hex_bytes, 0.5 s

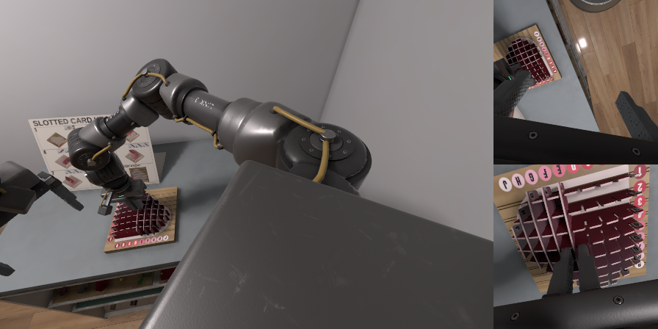R -379 632 358, 0 100 2, -99 0 -17, 9. L -344 337 140, 0 100 0, -41 0 -91, 110. Base. Head -66 49. Camera 731, 0 75 66, 100 0 0

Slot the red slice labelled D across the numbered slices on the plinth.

7F57DA72E80F82182AECA800800800800800800000800800800800800
